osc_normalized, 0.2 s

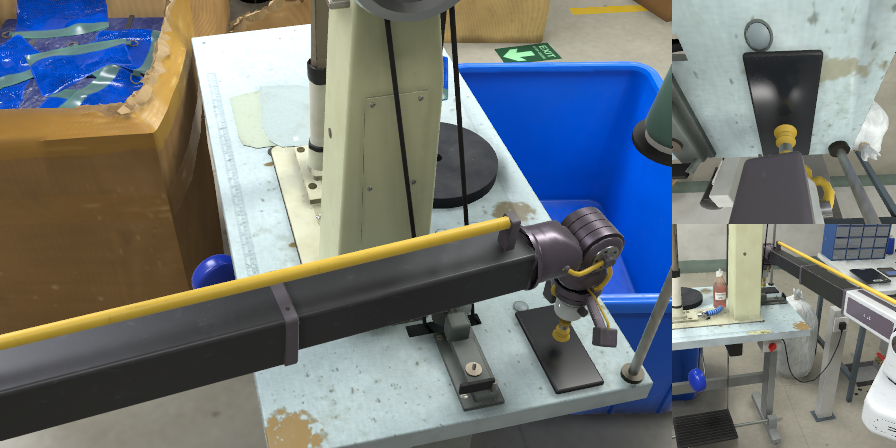R 900 -642 782, 0 0 -100, 84 -54 0, 40. Camera 110 -756 1690, 62 39 -69, 53 -85 0

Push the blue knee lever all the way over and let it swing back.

[-0.107, 0.065, 0.123, -0.076, -0.062, -0.048, -1.00]
